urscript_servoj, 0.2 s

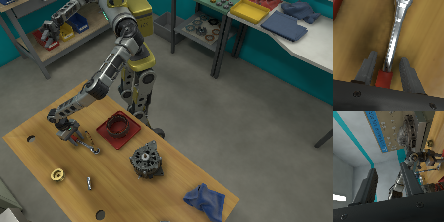R joints 24 63 -40 118 -29 18 1, 452 -123 332, 50 87 0, 0 0 -100, 40. L joints 69 34 -107 52 -98 74 151, 482 364 20, -20 28 -94, 81 59 0, 40. Torso joints 473. Base. Camera 315 1134 1176, -25 -52 -82, -90 44 0
servoj([0.4148, 1.1073, -0.6897, 2.0558, -0.5011, 0.3155, 0.0220]) # right
rq_move(163) # right
servoj([1.2129, 0.5858, -1.8702, 0.9072, -1.7055, 1.2986, 2.6304]) # left
rq_move(162) # left
set_torso([0.473])
set_base([0.000, 0.000, 0.0000])

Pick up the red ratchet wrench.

servoj([1.2089, 0.5847, -1.8705, 0.9029, -1.7069, 1.2929, 2.6296]) # left
set_base([0.000, 0.000, 0.0003])
